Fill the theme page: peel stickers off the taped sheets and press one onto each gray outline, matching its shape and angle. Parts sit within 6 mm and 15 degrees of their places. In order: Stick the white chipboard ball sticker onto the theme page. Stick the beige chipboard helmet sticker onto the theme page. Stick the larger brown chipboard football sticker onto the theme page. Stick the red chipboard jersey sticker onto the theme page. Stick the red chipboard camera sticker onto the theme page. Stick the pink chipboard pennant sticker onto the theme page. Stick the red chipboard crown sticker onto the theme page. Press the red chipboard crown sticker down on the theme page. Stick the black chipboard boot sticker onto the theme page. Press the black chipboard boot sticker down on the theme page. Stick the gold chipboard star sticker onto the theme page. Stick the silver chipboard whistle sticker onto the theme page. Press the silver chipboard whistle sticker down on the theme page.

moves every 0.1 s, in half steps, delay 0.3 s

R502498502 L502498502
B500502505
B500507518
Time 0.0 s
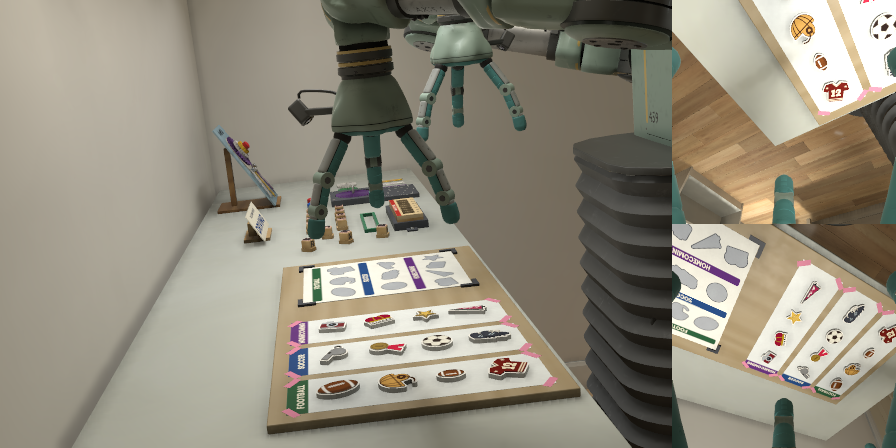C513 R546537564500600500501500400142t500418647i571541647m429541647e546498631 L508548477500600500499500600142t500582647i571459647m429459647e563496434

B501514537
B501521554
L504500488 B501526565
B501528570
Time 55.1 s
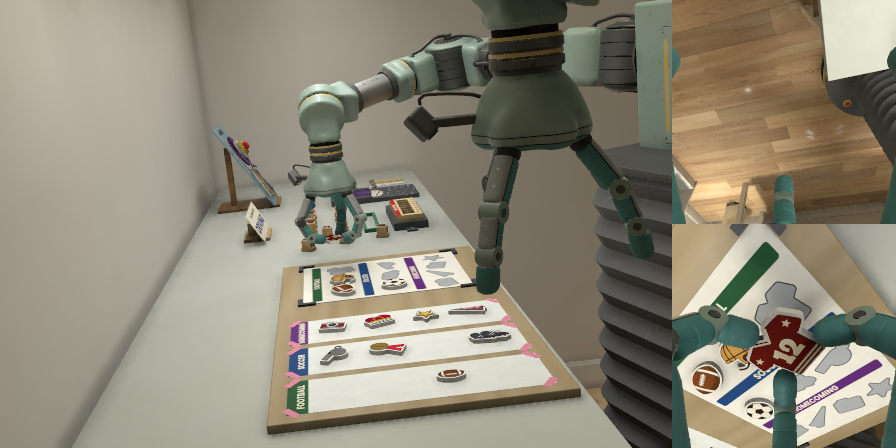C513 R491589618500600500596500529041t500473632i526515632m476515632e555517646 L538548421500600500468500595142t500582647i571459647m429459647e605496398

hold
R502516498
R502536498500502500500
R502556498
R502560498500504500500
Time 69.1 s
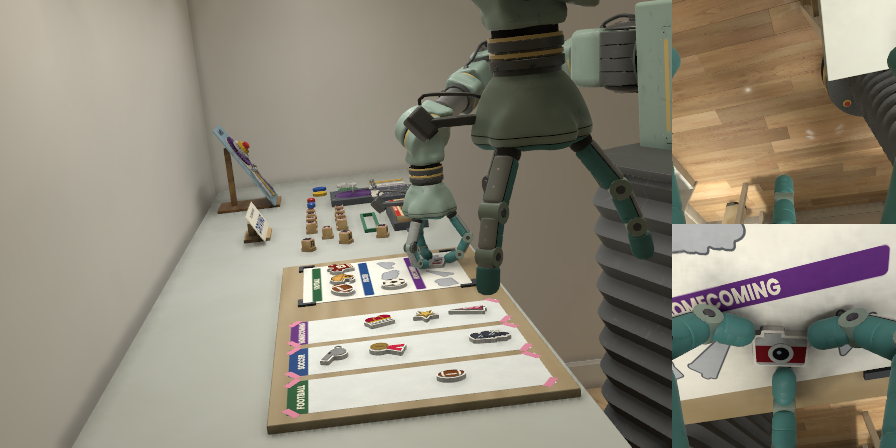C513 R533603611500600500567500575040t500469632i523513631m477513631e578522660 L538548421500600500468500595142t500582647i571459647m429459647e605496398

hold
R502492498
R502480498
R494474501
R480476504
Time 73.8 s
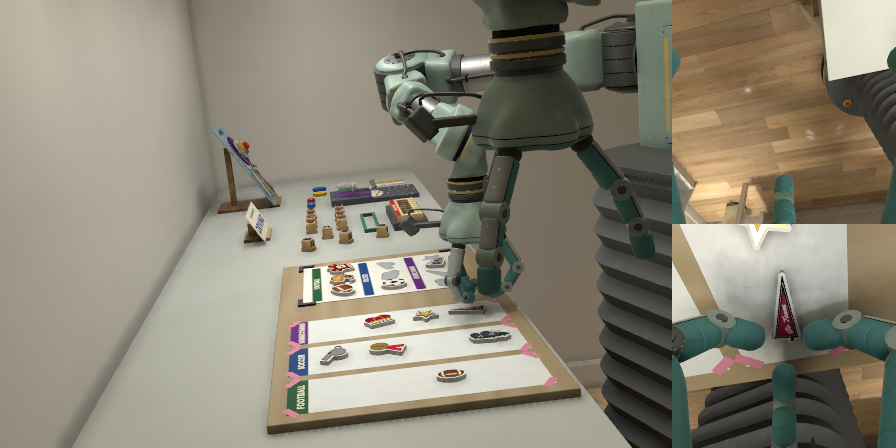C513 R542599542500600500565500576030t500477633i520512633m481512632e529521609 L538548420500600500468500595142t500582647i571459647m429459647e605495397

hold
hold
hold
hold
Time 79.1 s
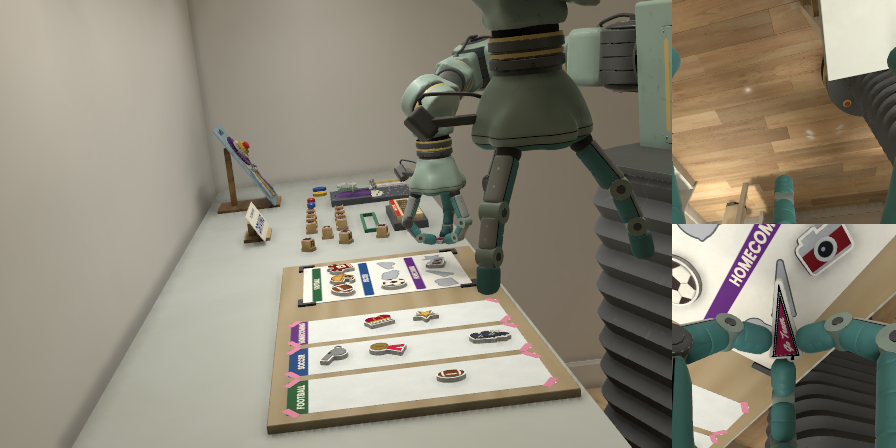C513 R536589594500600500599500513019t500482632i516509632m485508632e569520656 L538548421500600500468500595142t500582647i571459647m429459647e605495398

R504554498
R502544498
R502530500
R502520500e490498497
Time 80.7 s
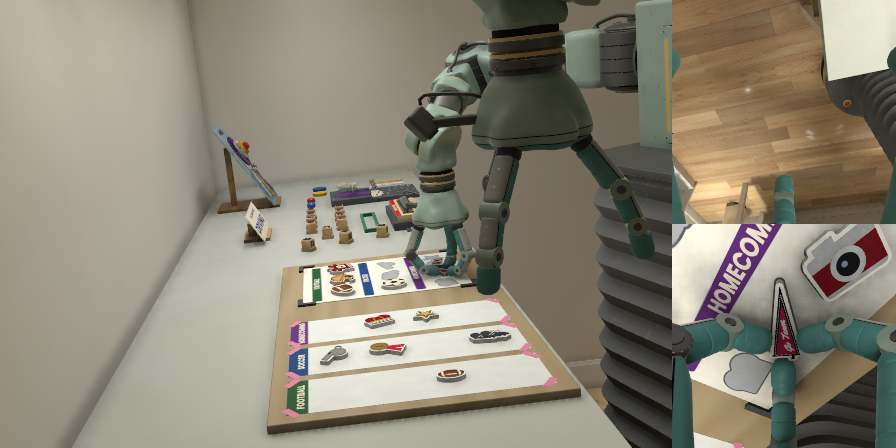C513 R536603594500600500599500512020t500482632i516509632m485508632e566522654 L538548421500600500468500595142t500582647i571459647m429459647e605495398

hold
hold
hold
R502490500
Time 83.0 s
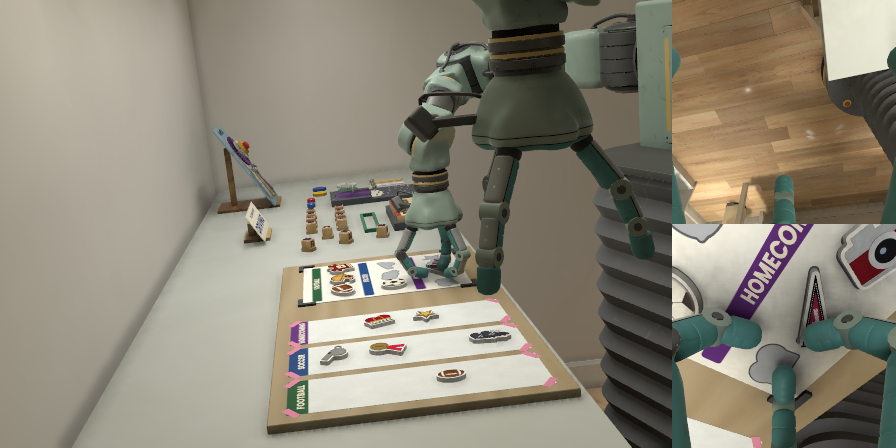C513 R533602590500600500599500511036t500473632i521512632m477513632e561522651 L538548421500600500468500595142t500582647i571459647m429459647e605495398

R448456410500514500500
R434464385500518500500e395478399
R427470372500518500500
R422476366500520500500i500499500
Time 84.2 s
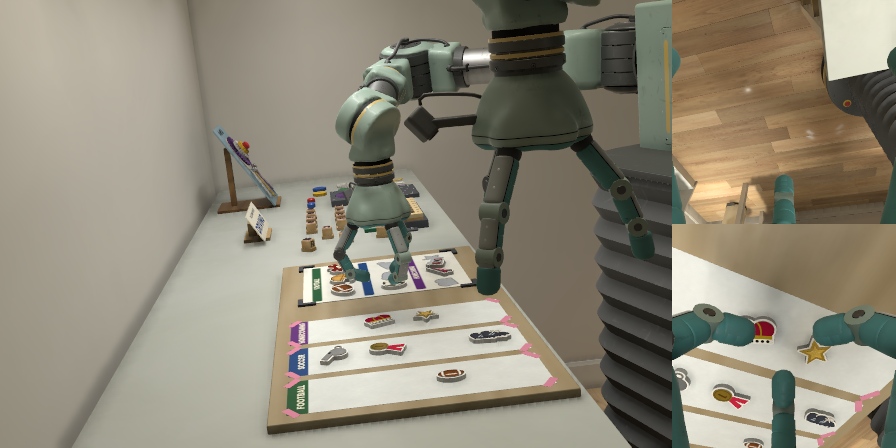C513 R508589548500600501599500490043t500470632i526515632m474514632e531517613 L538548420500600500468500595142t500582647i571459647m429459647e605496398

R500510502
R502504502500500500500
hold
hold
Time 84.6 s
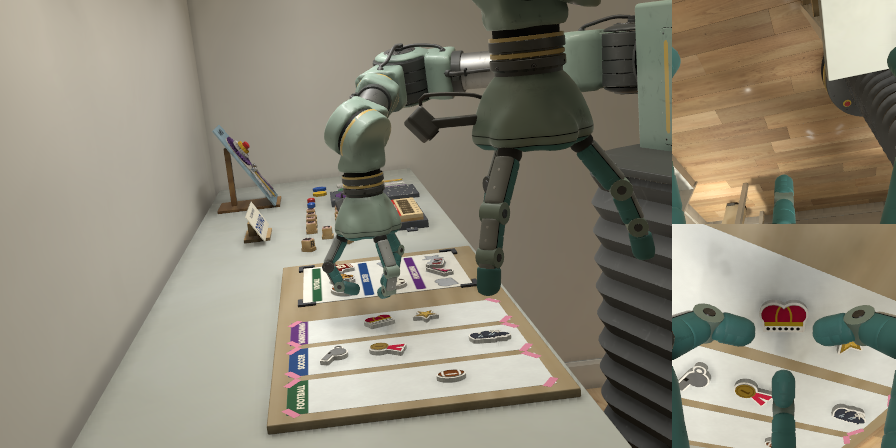C513 R505592543500600500599500487043t500470632i526515632m474514632e528519608 L538548420500600500468500595142t500582647i571459647m429459647e605496398

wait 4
R502496502
hold
hold
R502512502
R500526502
R500540500
R500544500
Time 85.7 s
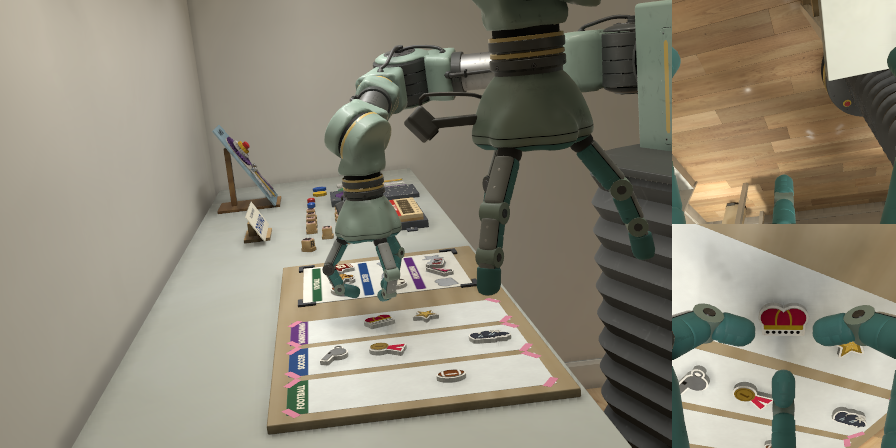C513 R505593543500600500599500487043t500470632i526515632m474514632e528519608 L538548420500600500468500595142t500582647i571459647m429459647e605496398

R502540500
R502534500
R502526500
R502520500
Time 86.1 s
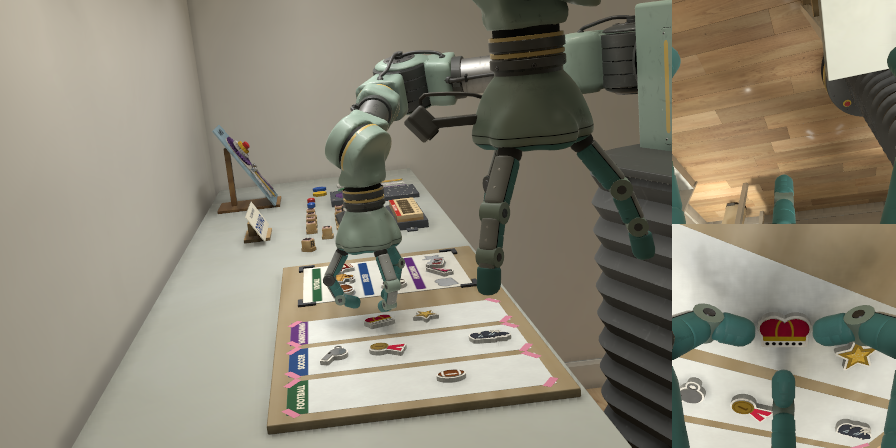C513 R504598543500600500599500487043t500470632i526515632m474514632e528522607 L538548420500600500468500595142t500582647i571459647m429459647e605496398

hold
R502506502
hold
R502500502
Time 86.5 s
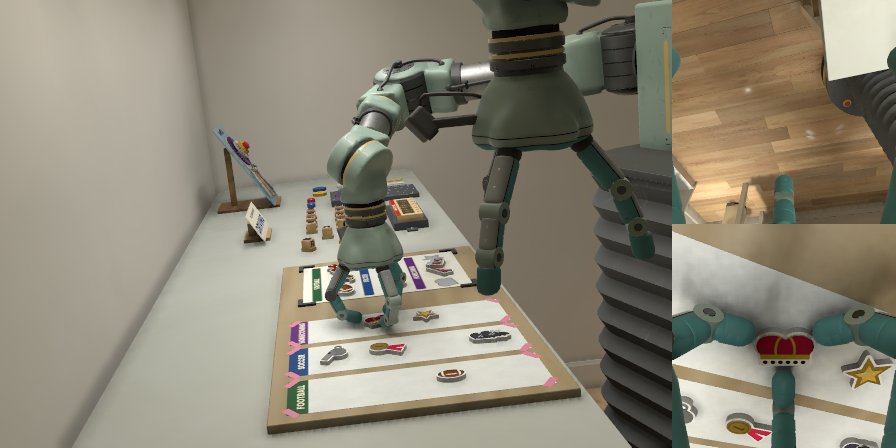C513 R504603543500600500599500487043t500470632i526515632m474514632e528525607 L538548420500600500468500595142t500582647i571459647m429459647e605496398

hold
Rm500501501
Rt500506500i496498500m504498500
hold
Rm504498500
Rt500498500i500500501m504498500
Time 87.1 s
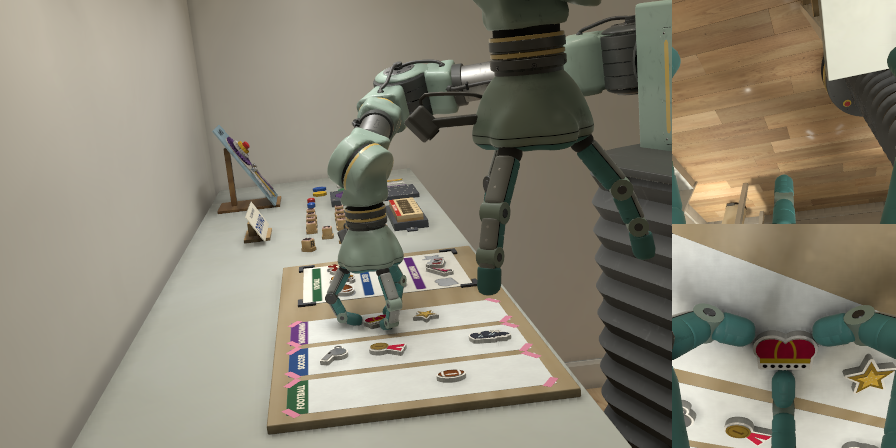C513 R504604543500600500599500487043t500470632i526514632m474514632e528526607 L538548420500600500468500595142t500582647i571459647m429459647e605496398

Rt500499500i499500500m501500500
Rt500501499i496498498m503498498
Rt500505498i493496497m506497497
Ri492496496m507496496
Rt500503499i494497498m506497498
Rt500504498i494497497m506497497
Ri493497497m507497497
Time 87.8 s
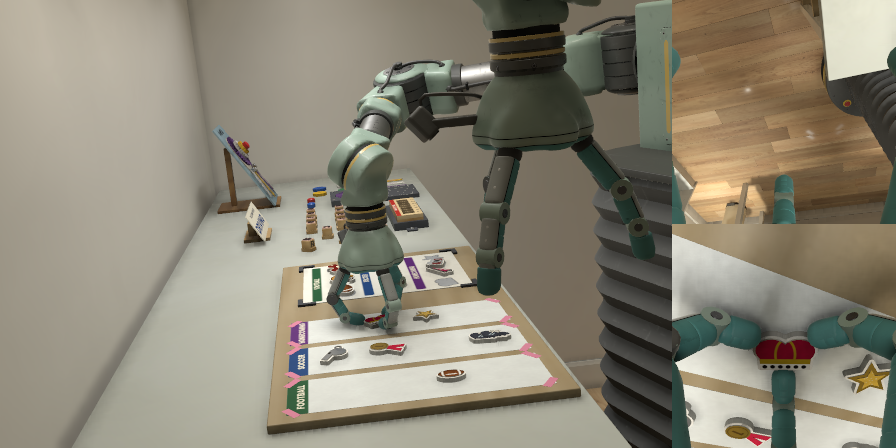C513 R504604543500600500599500487034t500475632i522512632m479512632e528526607 L538548420500600500468500595142t500582647i571459647m429459647e605496398

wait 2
R502494502
R502488502
R502478502
R504466502500498500500
R511450511500488500500
R520436526500474500500
R541432553500448500500
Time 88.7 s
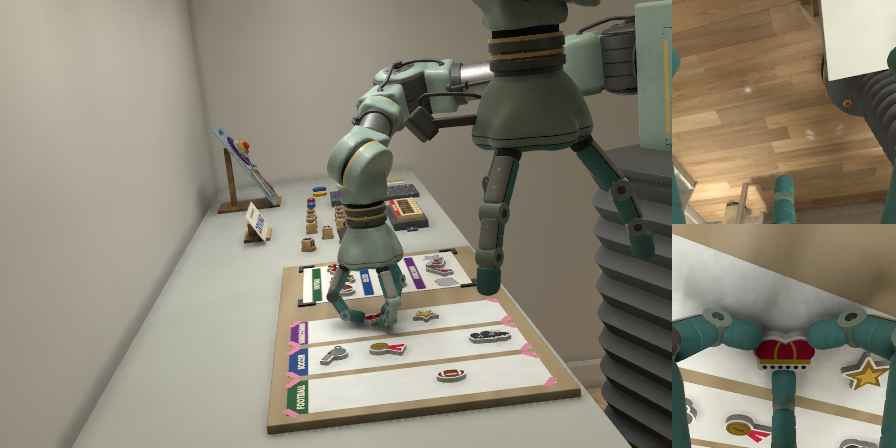C513 R504603543500600500599500487034t500475632i522513632m479512632e528525607 L538548420500600500468500595142t500582647i571459647m429459647e605496398

R559436579500426500500
R573448598500406500500
R582458609500394500500
R586468615500388500500
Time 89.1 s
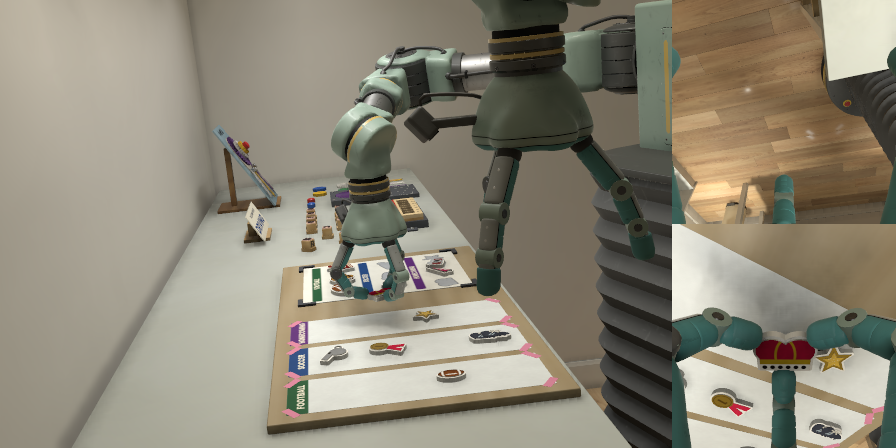C513 R508594547500600500600500503034t500475632i522513632m479512632e530520611 L538548420500600500468500595142t500582647i571459647m429459647e605496398

R586476615500386500500e582476607
R584482611500390498500
R579488603500398498500
R566496585502416498500
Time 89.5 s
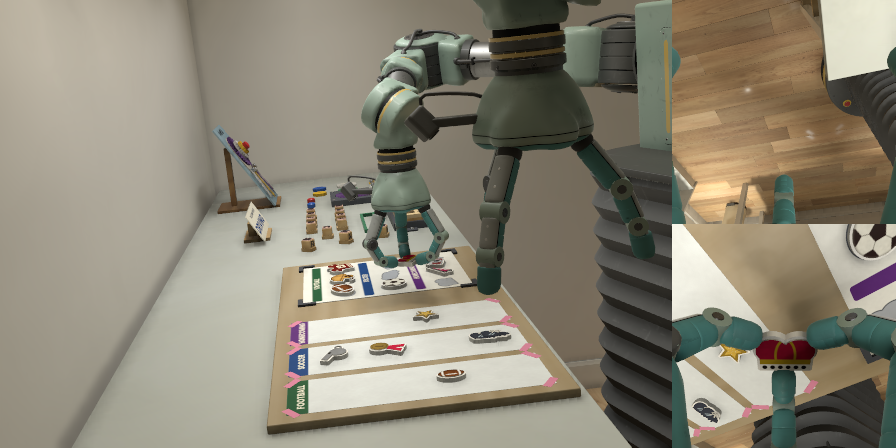C513 R520587564499600500583501555034t500475632i522513632m479512632e539514628 L538548421500600500468500595142t500582647i571459647m429459647e605496398

R550506562502436500500
R531516535502460500500
R516520517500480500500
R507518505
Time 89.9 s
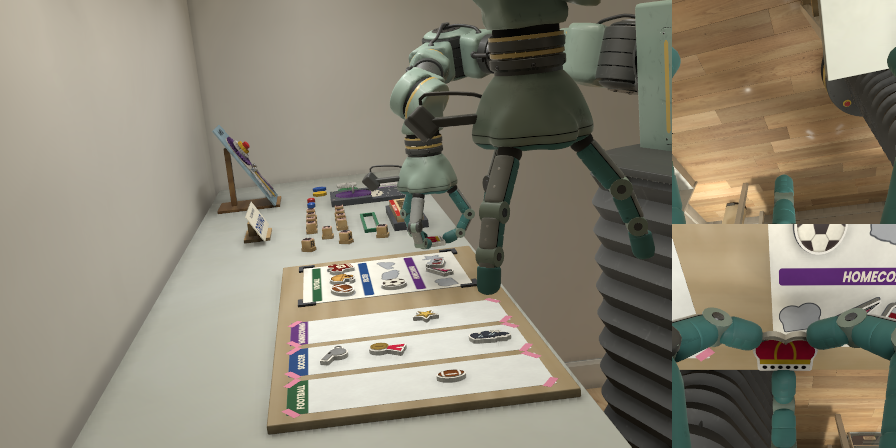C513 R532586580500600500544500590034t500475632i522513632m479512632e553512644 L538548421500600500468500595142t500582647i571459647m429459647e605496398

hold
hold
hold
hold
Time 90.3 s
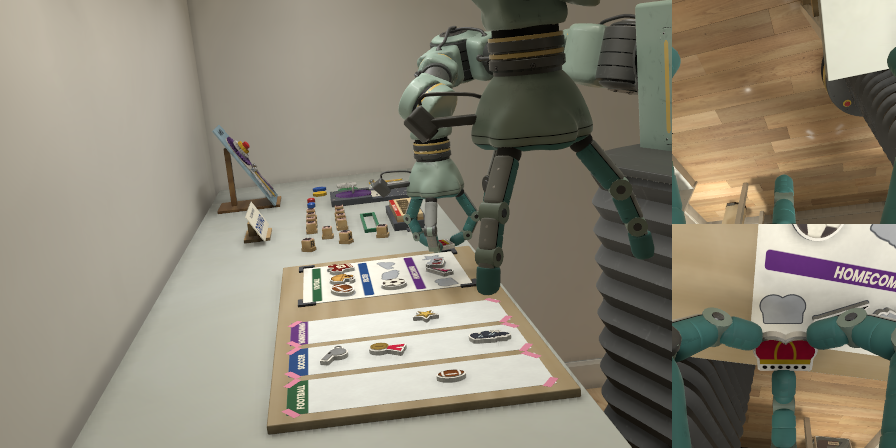C513 R534589583500600500532500595034t500475632i522513632m479512632e558514648 L538548421500600500468500595142t500582647i571459647m429459647e605496398

R502518498
R502538498
R502556496
R502560498
R502554498
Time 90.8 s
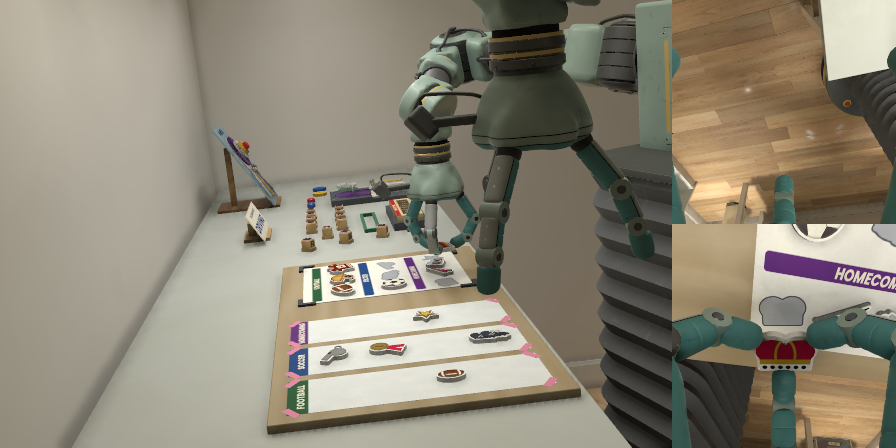C513 R534590583500600500532500595034t500475632i522513632m479512632e558515648 L538548421500600500468500595142t500582647i571459647m429459647e605496398

R502544500
R502530500
R502520500
hold
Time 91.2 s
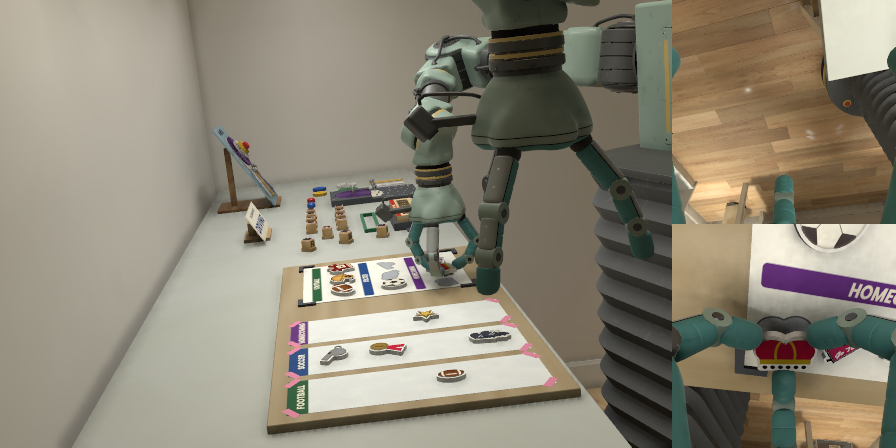C513 R534600583500600500532500595034t500475632i522513632m479512632e555518646 L538548421500600500468500595142t500582647i571459647m429459647e605496398

R502504500
hold
hold
hold
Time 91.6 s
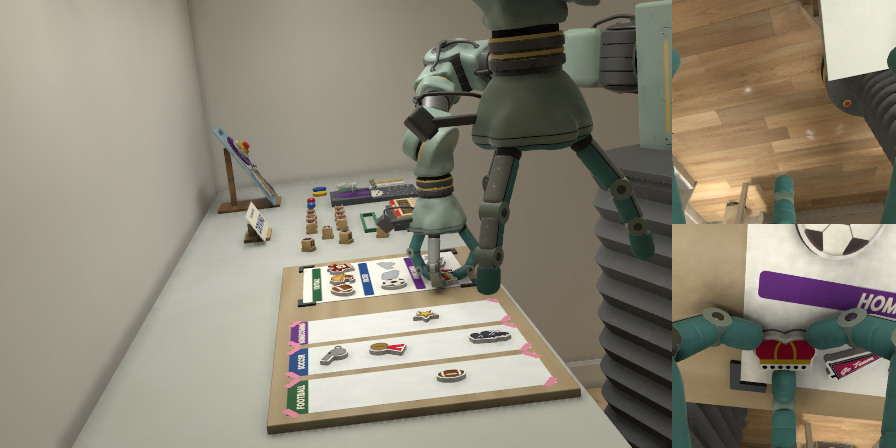C513 R534603583500600500532500595034t500475632i522513632m479512632e554520646 L538548421500600500468500595142t500582647i571459647m429459647e605496398

Rt500502499i496498498m503498498
Rt500501500i499500500m501500500
Rt500498500i501501500m499501500
Rt500497500i503502500m498501500
Rt500496500i503502500m497502500
hold
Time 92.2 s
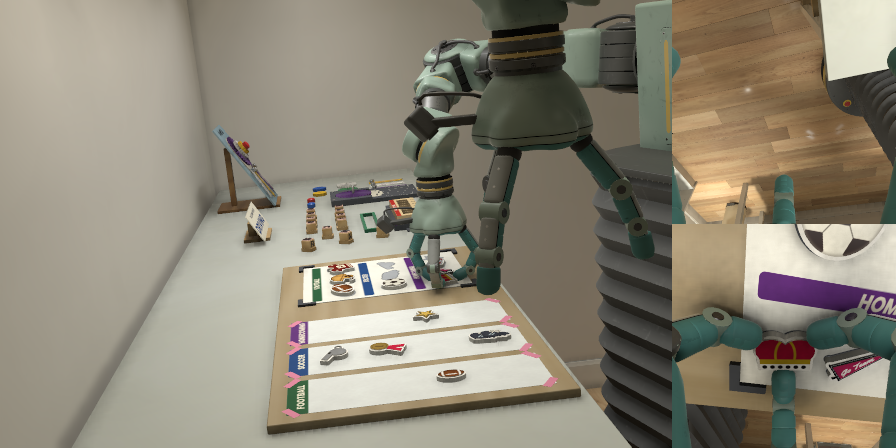C513 R534604583500600500532500595034t500475632i522513632m478512632e554520646 L538548421500600500468500595142t500582647i571459647m429459647e605496398

Rt500498500
Rm499501500
hold
hold
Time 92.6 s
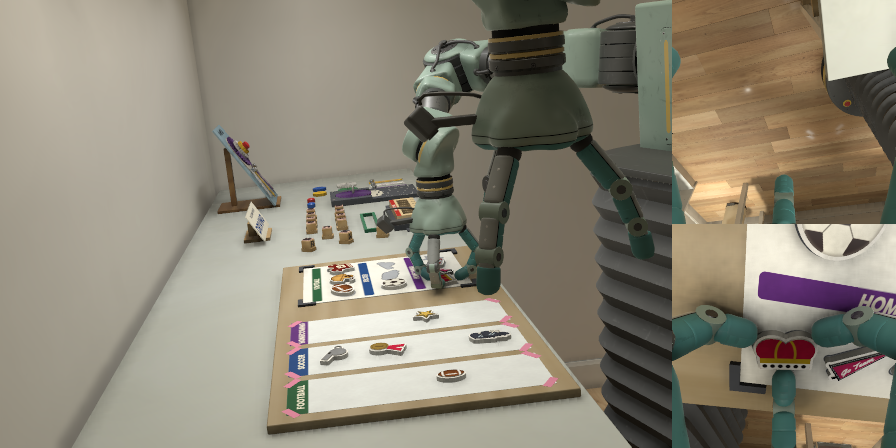C513 R534604583500600500532500595042t500471632i525515632m475514632e554520646 L538548421500600500468500595142t500582647i571459647m429459647e605496398

R502490500
R502478500e500486500
R494470497
R479474494m499500500
R467484493
R463496491
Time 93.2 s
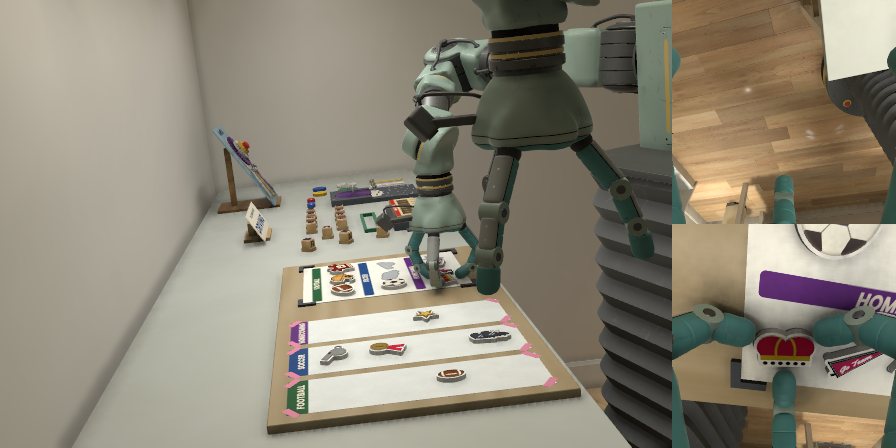C513 R534602583500600500532500595043t500470632i526515632m475515632e555519646 L538548421500600500468500595142t500582647i571459647m429459647e605496398

R471506492
R484516495t500499501
R496518498
hold
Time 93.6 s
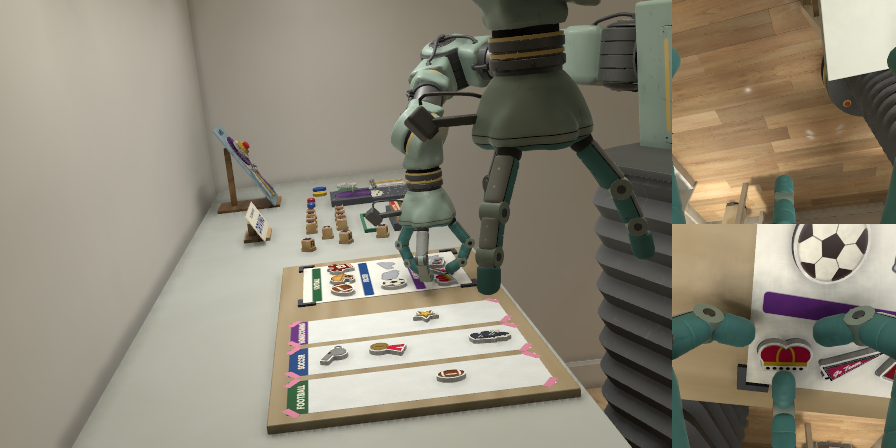C513 R529600582500600500532500595044t500470632i526515632m474515632e553517644 L538548421500600500468500595142t500582647i571459647m429459647e605495398

hold
Rm499500502
hold
Rm499501503
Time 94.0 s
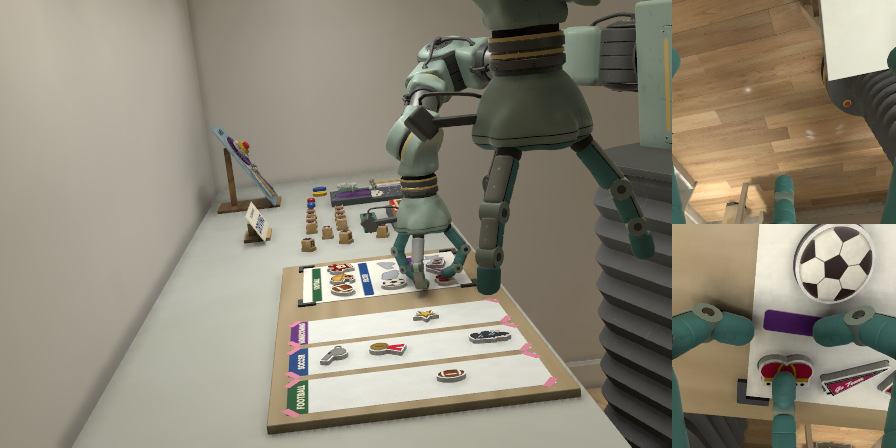C513 R528602581500600500532500595044t500470633i526515632m474515631e551518643 L538548421500600500468500595142t500582647i571459647m429459647e605495398

R500498502
R500486502m498501503
R502474498
R507460485500502502500
R511454463500504500500m500500499
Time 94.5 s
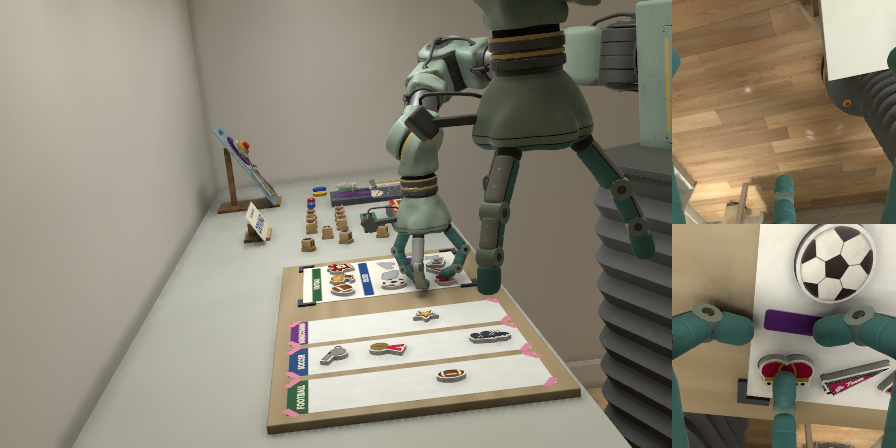C513 R528602581500600500532500595044t500469633i526515632m474515632e551518643 L538548420500600500468500595142t500582647i571459647m429459647e605495398

R520454428500508500500
R527458397500512500500e431480420
R535464368500514500500e415482395
R539470354500516500500e409484373
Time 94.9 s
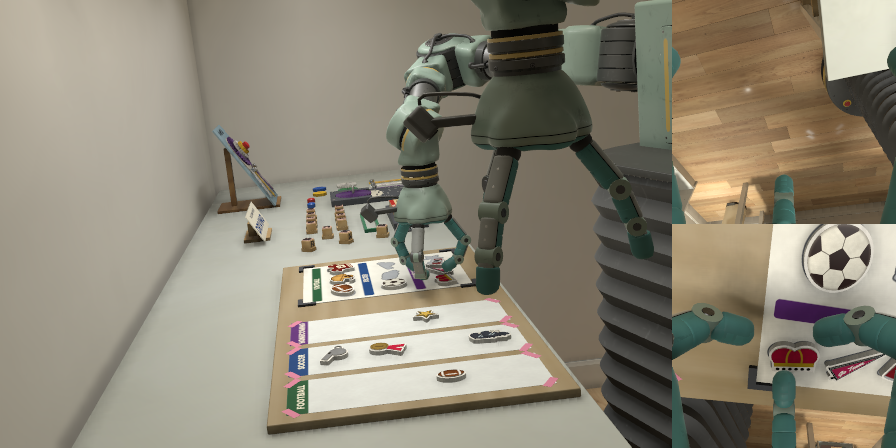C513 R528597579500600500533500594045t500469633i526515632m473516633e551516643 L538548421500600500468500595142t500582647i571459647m429459647e605495398

R541476348500516500500
R543480346500518500500
R543484346500518500500
R543488346500518500500
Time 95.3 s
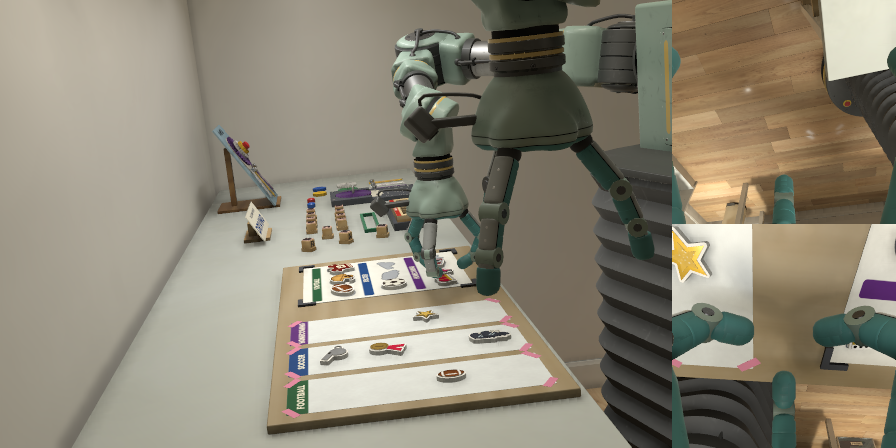C513 R533592559500600500540500592045t500469633i526515632m473515633e540513629 L538548420500600500468500595142t500582647i571459647m429459647e605496398

R541492350498516500500
R538496360498516500500
R532500387498514500500
R525506418
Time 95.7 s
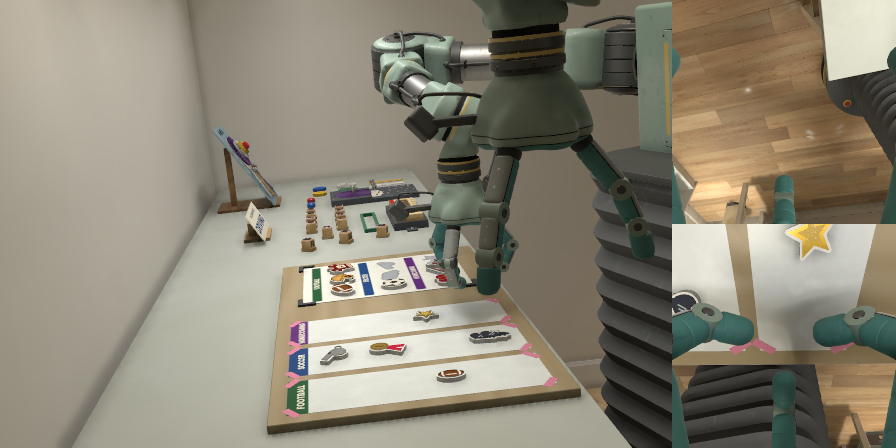C513 R539590535500600501549500587045t500469633i526515632m473515633e528513605 L538548420500600500468500595142t500582647i571459647m429459647e605496398

R514516453
R508522479
R503518494
R502510502
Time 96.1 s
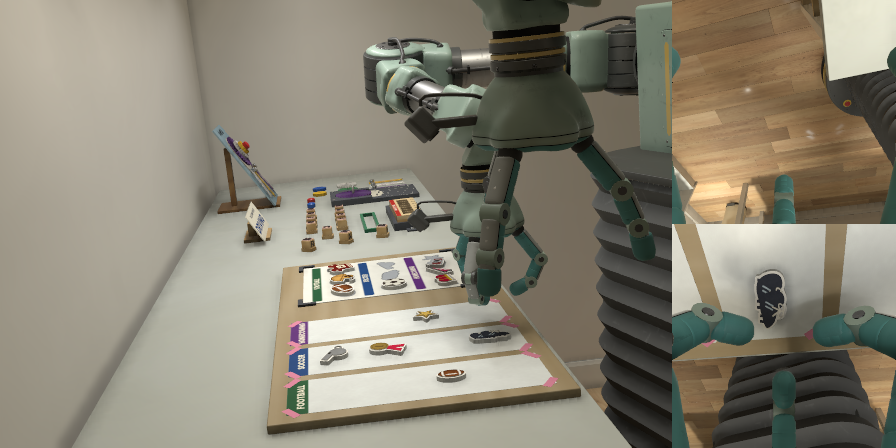C513 R544590517500600500555500584045t500469633i526515632m473515633e523516583 L538548420500600500468500595142t500582647i571459647m429459647e605496398

hold
hold
hold
hold
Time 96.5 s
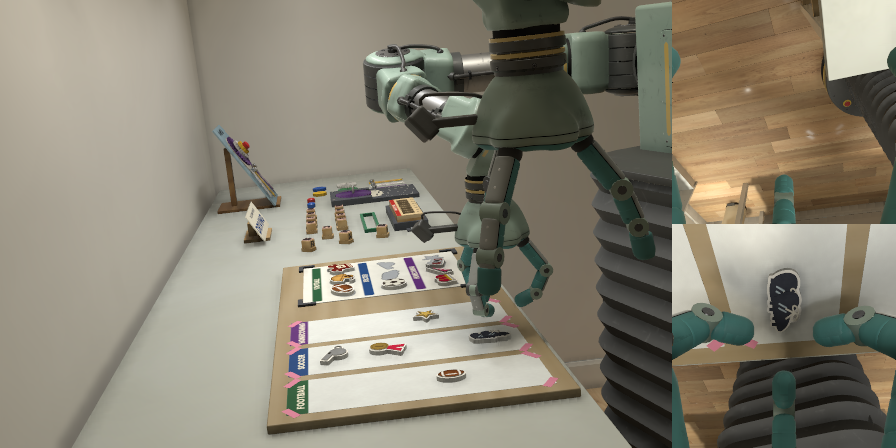C513 R544593515500600500555500584045t500469633i526515632m473515633e523518580 L538548420500600500468500595142t500582647i571459647m429459647e605496398

R500512502
R498526502
R498540502
R498544500
R500540502
R502534502
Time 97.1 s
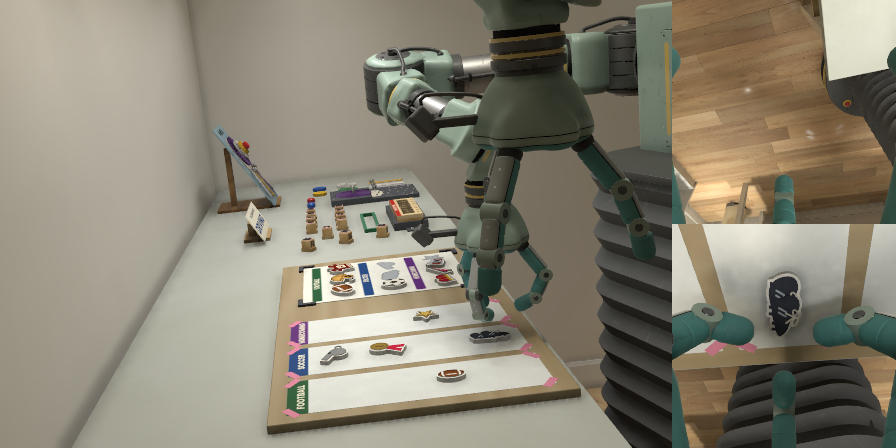C513 R544595515500600500555500584045t500469633i526515632m473515633e523519580 L538548420500600500468500595142t500582647i571459647m429459647e605496398

R502526502
R502520502
hold
hold
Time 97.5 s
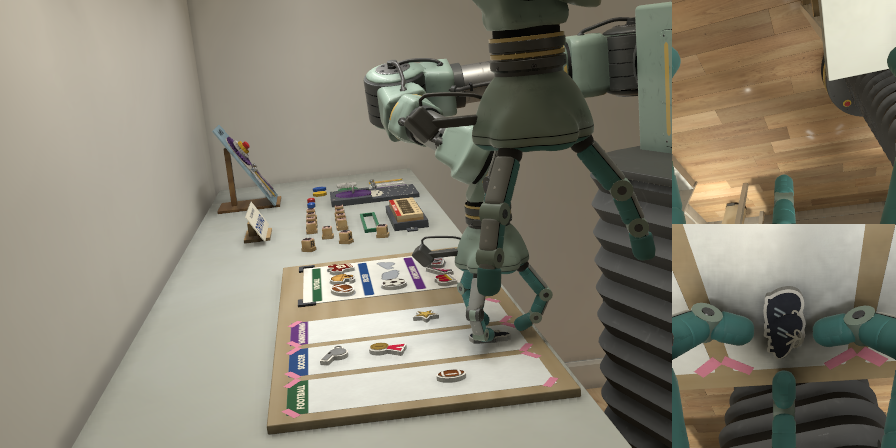C513 R543602515500600500555500584045t500469633i526515632m473515633e523524580 L538548420500600500468500595142t500582647i571459647m429459647e605496398

hold
Ri498499500m502499500
Rt500502499i495497498m505497498
Rt500504498i493496497m508495497
Rt500499500i502501501m499501501
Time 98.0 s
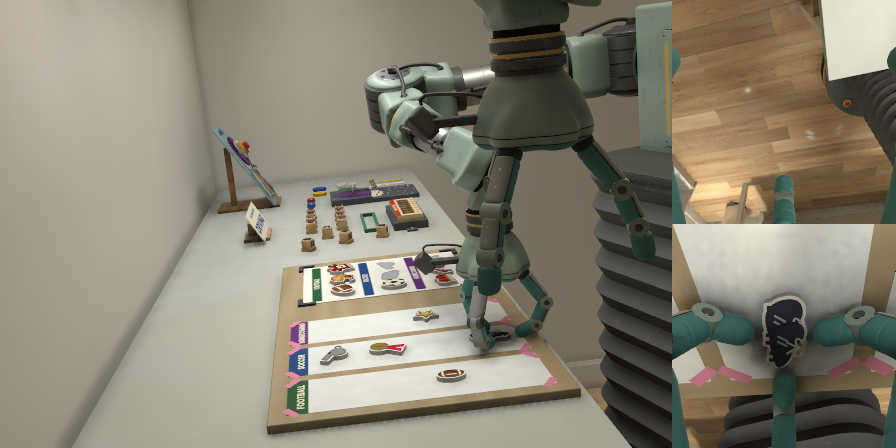C513 R543604515500600500555500584045t500469633i526515632m473515632e523526579 L538548420500600500468500595142t500582647i571459647m429459647e605496398

Rt500504501i502501502m501499502
Rt500505501m502499502
hold
Rt500504500m504498500
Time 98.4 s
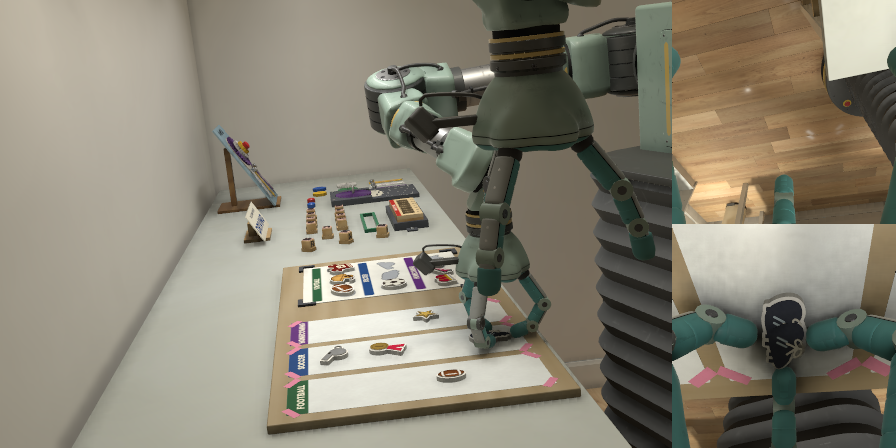C513 R543604515500600500555500584038t500471632i523513631m477513632e523526579 L538548420500600500468500595142t500582647i571459647m429459647e605496398

Rt500499500m502499500
Rt500501499i497498499m502498499
Rt500503498i494497497m505497497
Rt500503498i495497498m504497497
Ri497499499m504498498
hold
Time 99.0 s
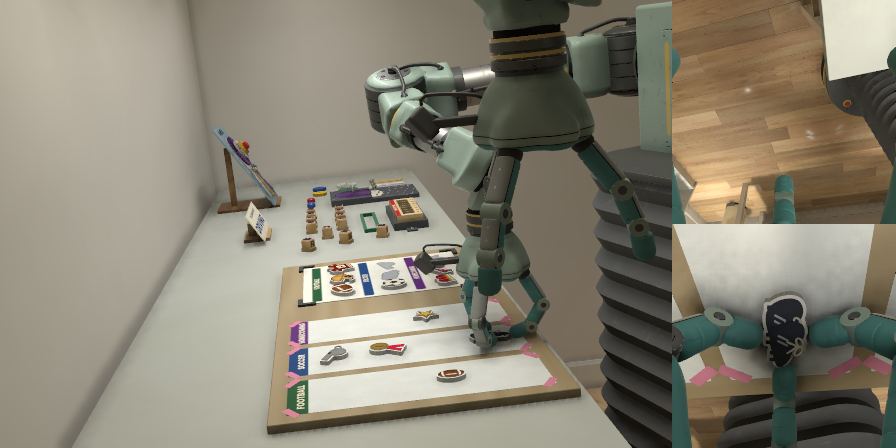C513 R544604515500600500555500584034t500476633i523513632m480512633e523526579 L538548420500600500468500595142t500582647i571459647m429459647e605496398

Ri498498499
Rm502499499
hold
hold
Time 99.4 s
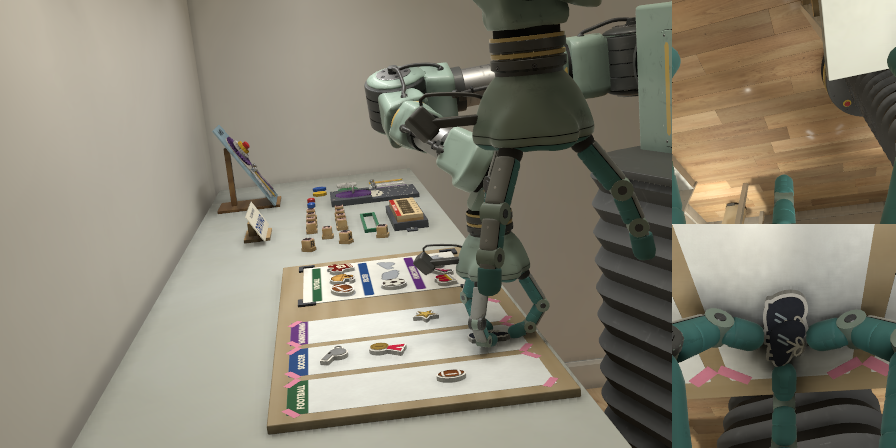C513 R543604515500600500555500584030t500477632i521513632m482511632e523526579 L538548420500600500468500595142t500582647i571459647m429459647e605496398

R502494502
R502488502
R502478502
R500468504i498496499
R496458518500494500500
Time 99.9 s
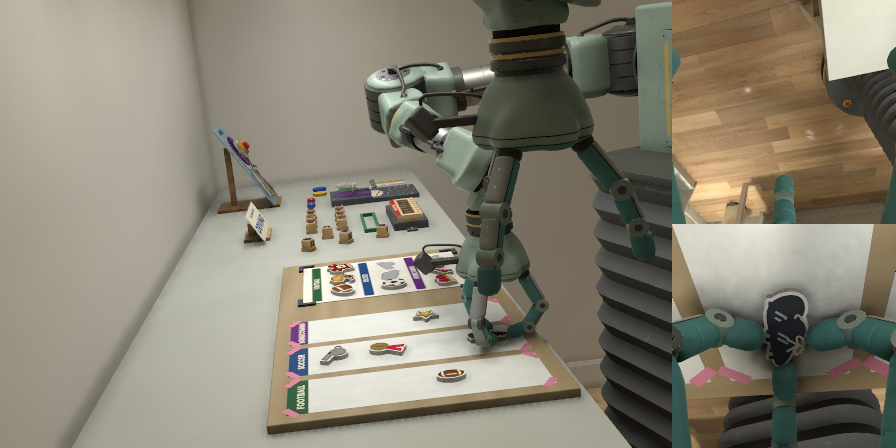C513 R543604515500600500555500584030t500477632i521513632m482511632e523526579 L538548420500600500468500595142t500582647i571459647m429459647e605496398

R489450537500484500500
R478448572500468500500
R467452603500454500500
R459458632500442500500
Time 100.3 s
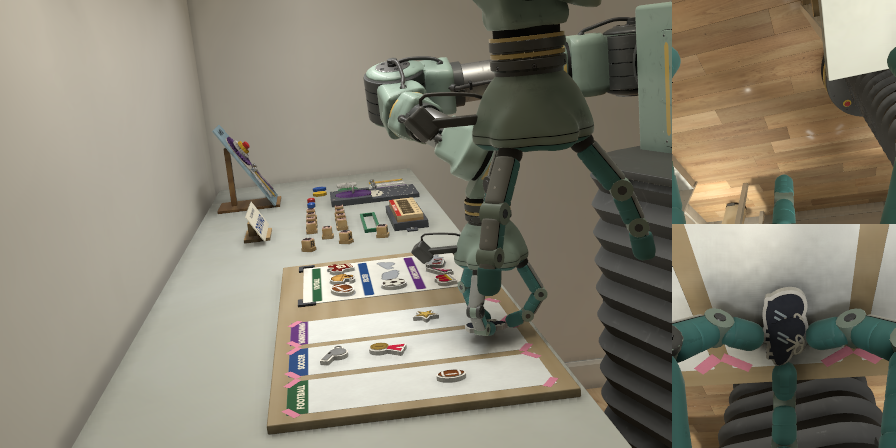C513 R543599516500600500554500584030t500476632i522512632m483511631e523523580 L538548420500600500468500595142t500582647i571459647m429459647e605496398

R455462647500434500500i498497498m500499500
R453466655500430500500t500503499i497496498m501499500
R452472657500428500500m501498500
R452476657500428500500t500504499i496495497m502498499
